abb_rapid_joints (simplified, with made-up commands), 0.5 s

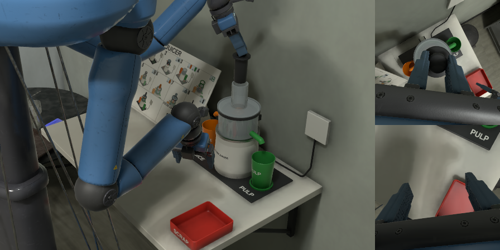R joints 0 -26 131 10 -83 158, 359 -177 184, 39 17 -91, 39 -92 0, 88. L joints -31 47 85 9 -106 164, 615 -148 443, 28 -35 -89, -78 -62 0, 29. Torso joints 765. Base. Camera -670 -1006 1108, 66 55 -52, 64 -77 0
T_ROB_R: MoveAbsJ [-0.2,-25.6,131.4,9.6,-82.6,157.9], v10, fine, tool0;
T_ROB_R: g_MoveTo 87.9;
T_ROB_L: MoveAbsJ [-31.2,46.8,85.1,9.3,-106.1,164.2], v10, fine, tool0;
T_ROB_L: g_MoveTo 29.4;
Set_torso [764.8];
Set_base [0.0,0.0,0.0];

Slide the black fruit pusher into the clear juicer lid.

T_ROB_R: MoveAbsJ [-0.1,-25.6,131.4,9.7,-82.6,157.8], v10, fine, tool0;
T_ROB_L: MoveAbsJ [-31.1,44.4,84.3,9.6,-103.1,163.9], v60, fine, tool0;
T_ROB_L: g_MoveTo 0.0;
Set_base [0.1,-0.1,0.0];
